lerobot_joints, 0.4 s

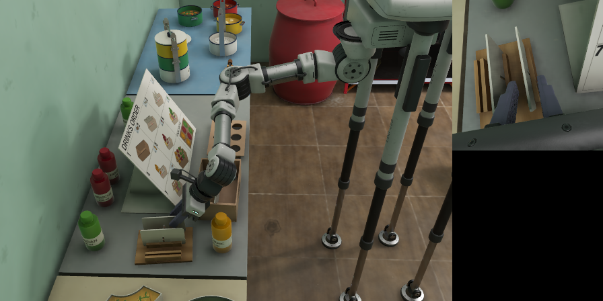R joints 6 82 -96 90 -137 83 91, 806 348 68, 63 -1 -78, -3 -100 0, 28. Torso joints 635. Base. Camera 687 1226 1065, -3 -76 -65, -100 7 -3
{"j1.pos": 5.9, "j2.pos": 82.2, "j3.pos": -95.8, "j4.pos": 89.8, "j5.pos": -137.1, "j6.pos": 83.0, "j7.pos": 90.9, "grip.pos": 25, "t1.pos": 635.4, "forward.pos": 0.0, "left.pos": 0.0, "turn_left.pos": 0.0}

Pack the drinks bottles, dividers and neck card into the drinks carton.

{"j1.pos": 5.7, "j2.pos": 81.8, "j3.pos": -96.1, "j4.pos": 88.7, "j5.pos": -137.4, "j6.pos": 82.1, "j7.pos": 90.5, "grip.pos": 25, "t1.pos": 635.4, "forward.pos": -0.2, "left.pos": -0.1, "turn_left.pos": 0.0}
